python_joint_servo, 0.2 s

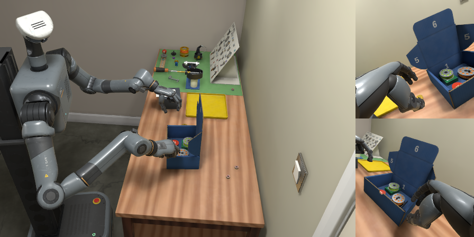R joints 2 44 -14 126 38 -56 33, 552 -196 915, 16 35 -92, 96 15 23, 31, tips 17 23 123, 26 71 125, 6 70 125, -13 40 66. L joints 16 34 -25 117 23 -58 38, 608 122 925, 24 -31 -92, -94 15 -30, 50, tips 17 -14 124, 27 -81 125, 6 -80 125, -13 -40 67. Torso joints 634. Base. Camera 437 -1217 1893, 12 79 -61, 99 -13 3
right.servo_j([0.042, 0.775, -0.236, 2.203, 0.669, -0.981, 0.571])
right.gripper.move(0.031)
right.move_thumb(0.017, 0.023, 0.123)
right.move_index(0.026, 0.071, 0.125)
right.move_middle(0.006, 0.070, 0.125)
right.move_ring(-0.013, 0.040, 0.066)
left.servo_j([0.275, 0.588, -0.431, 2.039, 0.396, -1.008, 0.655])
left.gripper.move(0.050)
left.move_thumb(0.017, -0.014, 0.124)
left.move_index(0.027, -0.081, 0.125)
left.move_middle(0.006, -0.080, 0.125)
left.move_ring(-0.013, -0.040, 0.067)
torso.move(0.634)
base.move(0.000, 0.000, 0.000)

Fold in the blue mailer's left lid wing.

right.servo_j([0.091, 0.646, -0.415, 2.221, 0.237, -1.070, 0.746])
right.gripper.move(0.032)
right.move_thumb(0.017, 0.022, 0.124)
left.servo_j([0.367, 0.637, -0.388, 1.972, 0.638, -1.058, 0.579])
left.gripper.move(0.081)
left.move_thumb(0.017, 0.003, 0.124)
left.move_index(0.029, -0.098, 0.125)
left.move_middle(0.006, -0.098, 0.125)
